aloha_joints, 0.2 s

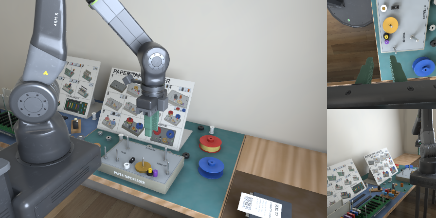R joints 49 22 116 0 41 -139, 225 -282 979, 0 1 -100, 100 1 0, 31. Torso joints 510. Base. Camera -407 -599 1389, 82 37 -43, 42 -91 4
[0.849, 0.389, 2.031, 0.005, 0.723, -2.429, 0.28, 0.510, 0.000, 0.000, 0.000]

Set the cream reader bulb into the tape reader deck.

[0.850, 0.388, 2.032, 0.007, 0.721, -2.431, 0.28, 0.510, -0.042, 0.017, 0.000]
